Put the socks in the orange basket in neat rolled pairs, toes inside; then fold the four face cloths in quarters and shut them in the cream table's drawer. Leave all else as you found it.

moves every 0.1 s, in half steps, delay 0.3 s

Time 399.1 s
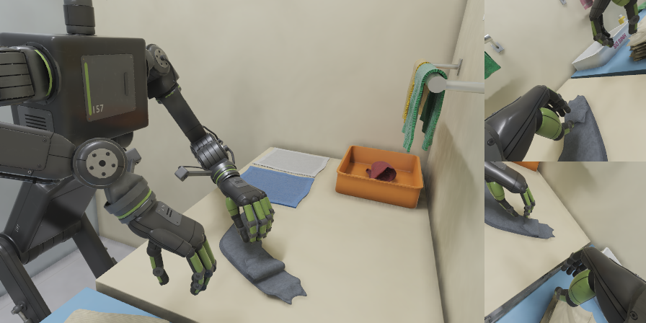C520 R480593365500600500600500506034t515522624i521571625m504571626r488572621l473573609e388522335 L510605415523592468445539574015t515468624i521438625m504438625r487438622l472435610e479590522

L521490469529502520500
L525492463529502520500
L525492463525504517500
L522494466522502515500
L517496475516502511500
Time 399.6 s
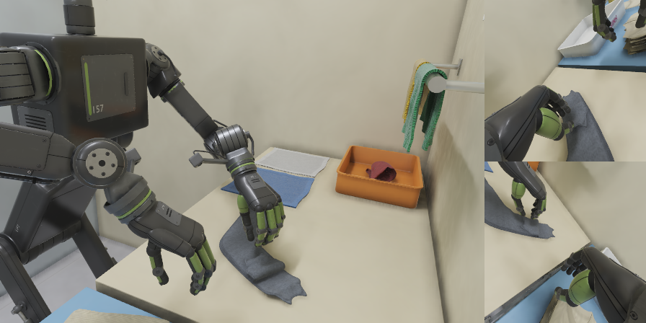C520 R480593365500600500600500506034t515522624i521571625m504571626r488572621l473573609e388522335 L514603409506599491443511581015t515468624i521438625m504438625r487438622l472435610e488582509

L511496484510500507500
L505496496
L501496502500500500500
hold
hold
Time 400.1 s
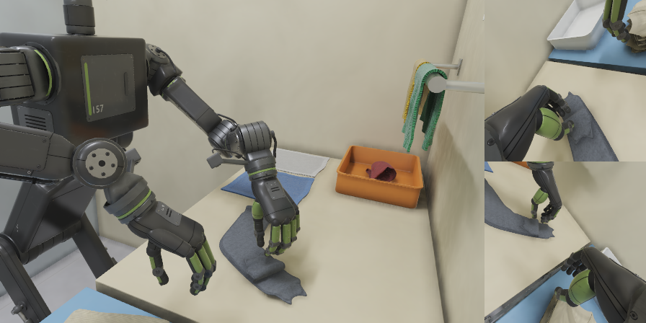C520 R480593365500600500600500506034t515522624i521571625m504571626r488572621l473573609e388522335 L518603403495600507444491582015t515468624i521438625m504438625r487438622l472435610e493572492

hold
hold
L499500503
hold
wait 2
L508498492497500499500t500503500i500497500m500497500r500496500l500497500
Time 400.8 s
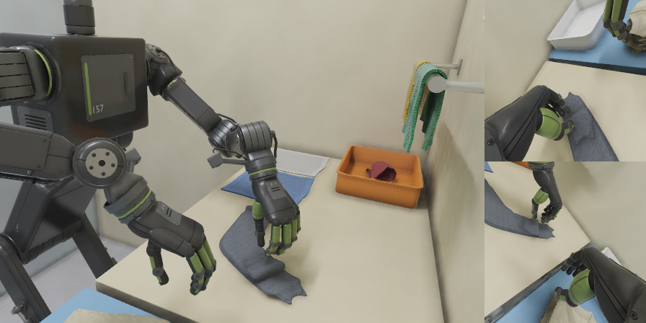C520 R480593365500600500600500506034t515522624i521571625m504571626r488572621l473573609e388522335 L518603403495600507444491582015t515468624i521438625m504438625r487438622l472435610e493572492

L514500483
L520504471497502497500i500498500
L525508467494502496500
L524512470493502494500
L520516476493502494500
L513522479494500496500
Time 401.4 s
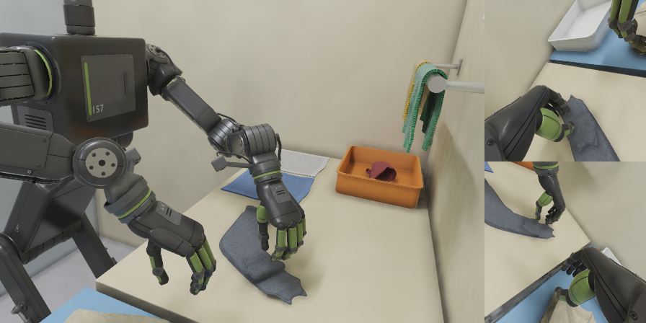C520 R480593365500600500600500506034t515522624i521571625m504571626r488572621l473573609e388522335 L521604399496600506444493583020t515471624i521435625m504435625r487434622l472433610e493571489

L511528484495500498500
L507528490
L503522497497500499500
L500512500
hold
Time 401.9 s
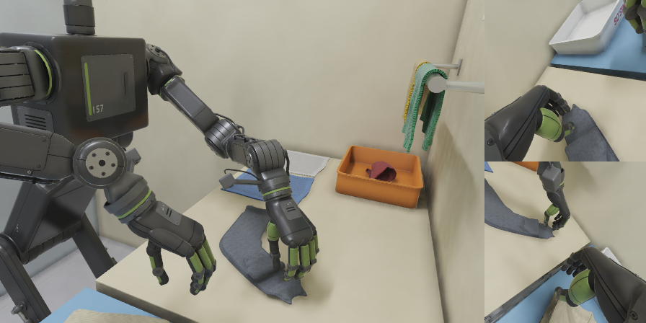C520 R480593365500600500600500506034t515522624i521571625m504571626r488572621l473573609e388522335 L527610391499600500445499584021t515471624i521435625m504435625r487434622l472432610e490570484

hold
hold
hold
L499502503
L499508503
L499512503
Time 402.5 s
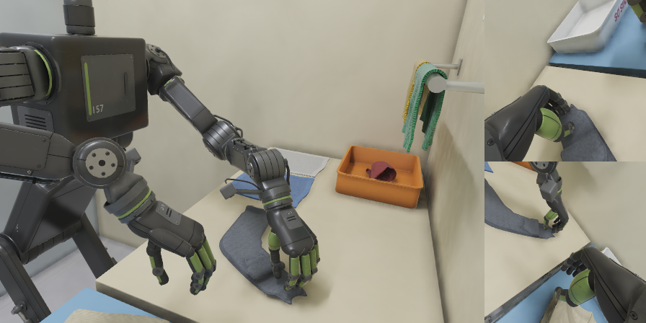C520 R480593365500600500600500506034t515522624i521571625m504571626r488572621l473573609e388522335 L527613391500600500445500584021t515471624i521435625m504435625r487434622l472432610e490571484

L499514503
L498514501
L498510501
hold
L499502503
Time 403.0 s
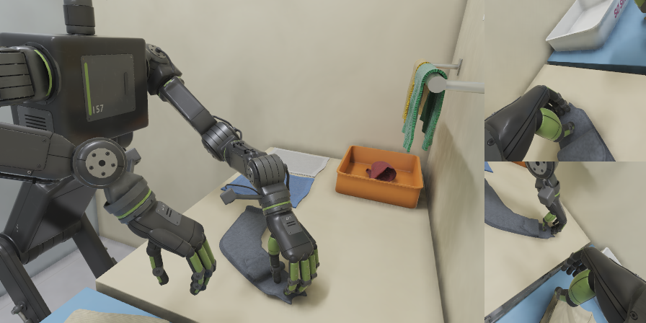C520 R480593365500600500600500506034t515522624i521571625m504571626r488572621l473573609e388522335 L527617391500600500445500584021t515471624i521435625m504435625r487434622l472432610e489572483

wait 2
L497502508t500495500i500504500m500504500r500506500l500506500
L496502511e504500509
L496502511t500495500i500505500m500505500r500506500l501506500
L496502511t500496500i500505500m500504500r500506499l501506500
L495502509t500496500i500505500m500504500r500506500l500506500
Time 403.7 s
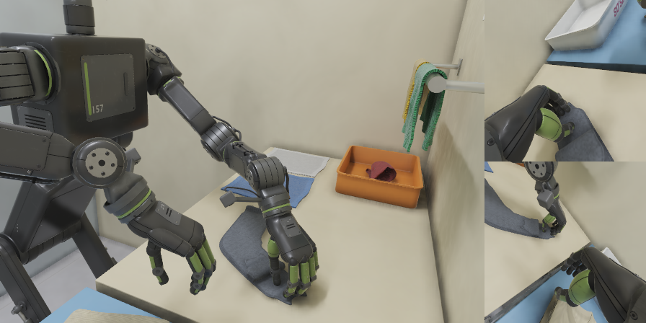C520 R480593365500600500600500506034t515522624i521571625m504571626r488572621l473573609e388522335 L527617391500600499445500584016t515469624i521437625m504437625r487437622l472436610e489572484

L495502509t500496500i500505500m500505500r500506500l500506500
L497502508t500496500i500505500m500505500r500505500l500506500
Lt500496500i500505500m500505500r500506500l500506500
L498502505t500495500i500506499m500505500r500506500l500505499
Lt500494500i500507499m500505500
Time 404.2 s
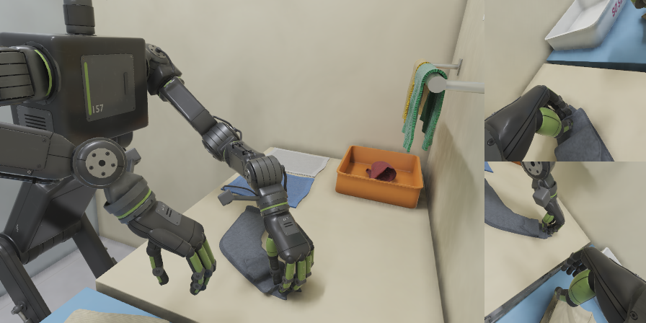C520 R480593365500600500600500506034t515522624i521571625m504571626r488572621l473573609e388522335 L526617392500600499445500584003t515462624i521445626m504444625r487447622l472445610e489573486

Lt500496499i500507498m500506499
Lt500493498i499504499m500502499
Lt500485495i499508497m501504498
L498502505500500500500t501479492i498511496m501505497
L498500505499500498500t502477491i499512495
